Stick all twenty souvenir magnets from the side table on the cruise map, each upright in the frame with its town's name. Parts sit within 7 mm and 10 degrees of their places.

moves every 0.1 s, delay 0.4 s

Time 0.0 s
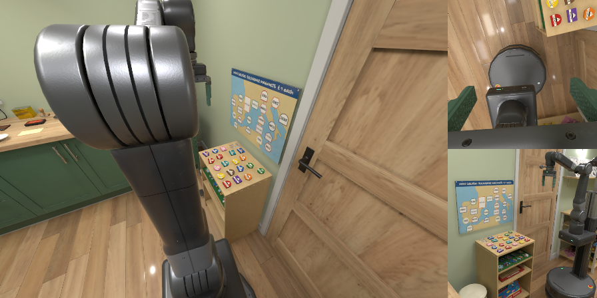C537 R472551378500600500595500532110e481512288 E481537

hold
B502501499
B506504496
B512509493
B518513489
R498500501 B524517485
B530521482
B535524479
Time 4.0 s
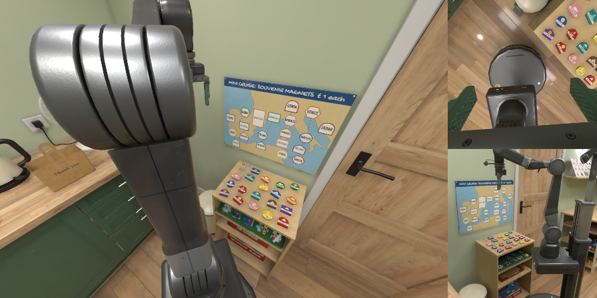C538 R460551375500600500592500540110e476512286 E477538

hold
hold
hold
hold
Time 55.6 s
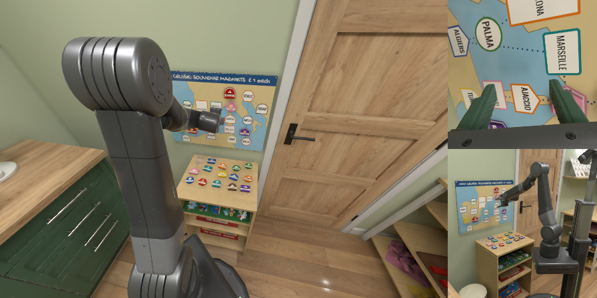C540 R487605429504551586515414550062e465517308 E460540

R471550481481498502500
R472549479481498501500
R473549479481499501500
R473549478480499500500
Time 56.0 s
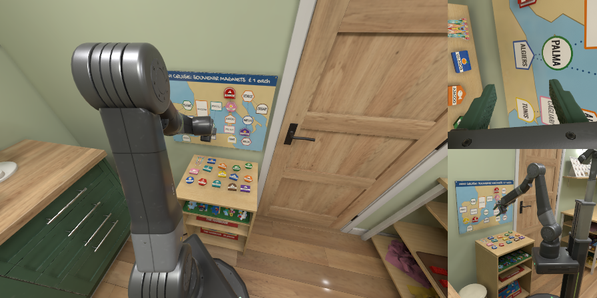C540 R477623423500571570513430570062e462519315 E460540

R474549477480499500500
R474548476481500500500
R475548475481500500500
R476547474480500499500
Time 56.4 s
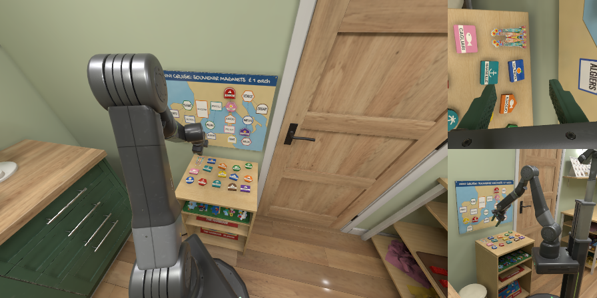C540 R465645414498588547513453588062e457524325 E460540

R477545475481500499500
R480539477483500499500
R484530480486500499500
R491517488492500499500
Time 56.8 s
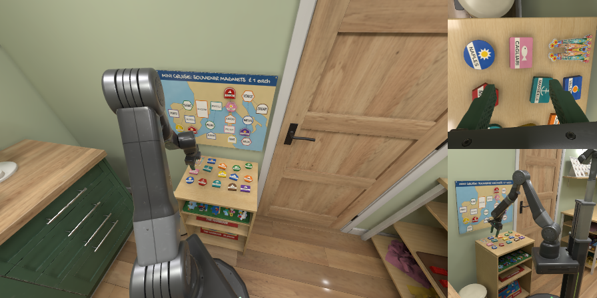C540 R455666404499598520512480597062e450533338 E460540

R497505495
hold
hold
hold
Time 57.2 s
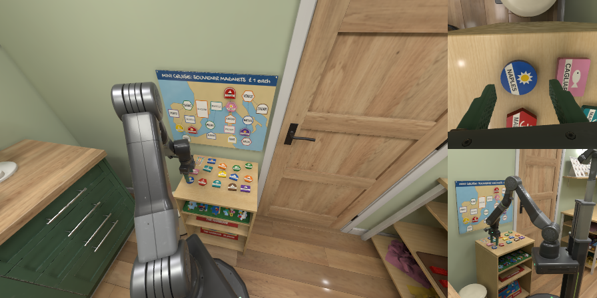C540 R448679396501600500512500599062e444542346 E460540

hold
hold
R501499500
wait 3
R499507498
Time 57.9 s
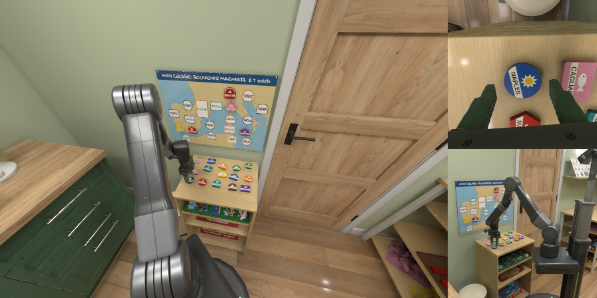C540 R448679396500600500512500599062e444542347 E460540

R499514498
R500516498
R501512499
R500506499
hold
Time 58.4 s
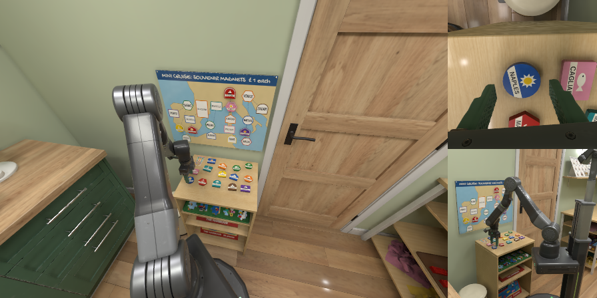C540 R448681396500600500512500599062e443544349 E460540

hold
R500499499500499500460
R500499499500499500460
R500499499500500500460
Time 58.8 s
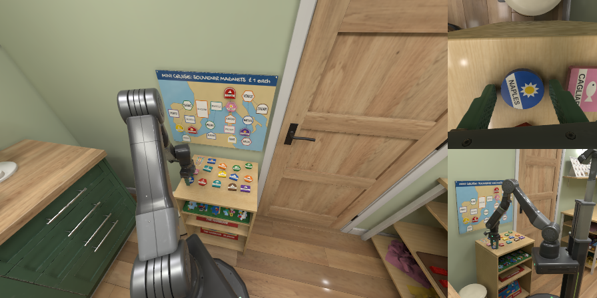C540 R448686396500600500512500599062e443547350 E460540

hold
hold
R500499499500500500460
R500499499500500500490
